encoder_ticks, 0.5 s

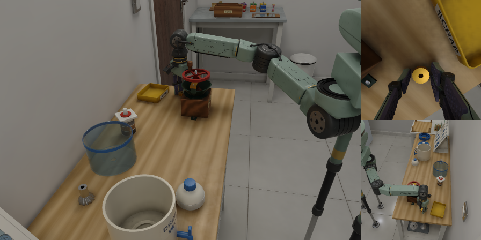R joints 68 101 -86 62 -81 98 -48, 744 -376 22, 0 0 -100, 69 -72 0, 38. Torso joints 538. Base. Camera 573 771 623, 13 -83 -55, -99 -13 -5
2818,3202,1064,2753,1122,3168,1497,38,538,0,0,2048

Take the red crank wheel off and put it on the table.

2812,3218,1071,2739,1130,3184,1491,42,538,0,0,2048
